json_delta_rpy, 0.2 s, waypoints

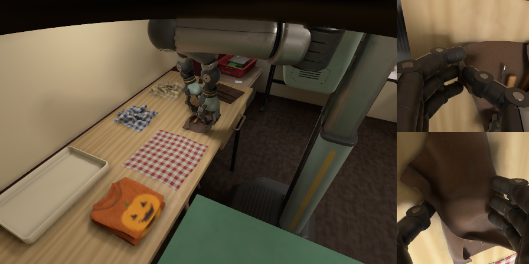R 485 -20 814, -33 1 -95, -94 3 33, 59, tips 0 -39 145, 23 38 146, 0 38 146, -23 37 146. L 386 102 840, 1 0 -100, 100 -4 1, 1, tips 0 8 142, 23 -6 144, 0 -10 146, -23 -5 144. Base. Camera 92 842 1446, 32 -70 -64, -91 -42 1

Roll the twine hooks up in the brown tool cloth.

{"right": {"position": {"x": -0.6, "y": -8.4, "z": 2.2}, "rotation": {"roll": 0.0, "pitch": 0.1, "yaw": 0.0}, "thumb": {"thumb_x": 0.0, "thumb_y": 0.1, "thumb_z": 0.0}, "index": {"index_x": 0.0, "index_y": -0.2, "index_z": 0.0}, "ring": {"ring_x": 0.0, "ring_y": 0.3, "ring_z": 0.0}}, "left": {"thumb": {"thumb_x": 0.0, "thumb_y": -4.6, "thumb_z": -2.0}, "index": {"index_x": 0.0, "index_y": 0.1, "index_z": 0.0}, "middle": {"middle_x": 0.0, "middle_y": 5.3, "middle_z": -2.0}, "ring": {"ring_x": 0.0, "ring_y": 0.2, "ring_z": 0.0}}}
